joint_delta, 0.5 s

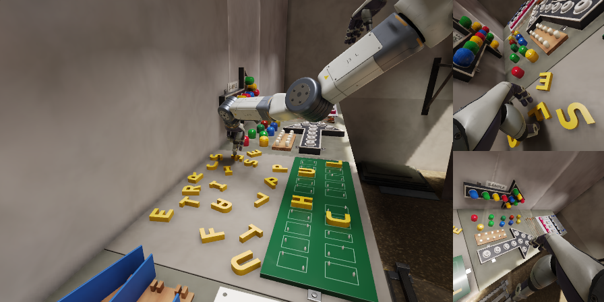R joints 99 10 -76 100 -117 102 -97, 517 59 461, 0 0 -100, 100 0 0, 96, tips 15 -12 123, 21 106 124, 4 106 125, -13 107 122, -28 104 102. L joints 35 33 0 41 58 -59 -70, 628 500 45, 6 10 -99, -85 53 0, 43, tips 15 -17 124, 24 -76 125, 6 -76 125, -10 -40 66, -22 -39 60. Torso joints 882. Base. Camera -345 784 413, 91 -22 -34, -25 -97 -3

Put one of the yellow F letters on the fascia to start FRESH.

L505497500485500509489499t500500500i500500500m500500500r500500499l500500500 B500500500
